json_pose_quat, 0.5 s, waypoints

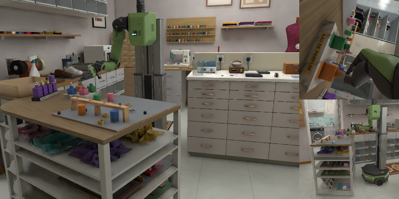R 505 -270 989, 75 -56 -35, 62 78 7, 1, tips 15 34 124, 16 55 126, 7 43 65, -10 38 62. Base. Camera 1930 805 1260, -90 -36 -24, -37 93 -2
{"arm": {"position": [0.505, -0.270, 0.989], "rotation": [0.546, 0.290, 0.770, -0.157], "gripper": 0.001, "thumb": [0.015, 0.034, 0.124], "index": [0.016, 0.055, 0.126], "middle": [0.007, 0.043, 0.065], "ring": [-0.010, 0.038, 0.062]}, "base": [0.000, 0.000, 0.000]}

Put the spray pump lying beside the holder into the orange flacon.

{"arm": {"position": [0.504, -0.271, 0.982], "rotation": [0.546, 0.289, 0.770, -0.158], "gripper": 0.000, "thumb": [0.016, 0.044, 0.121], "index": [0.018, 0.044, 0.121]}}
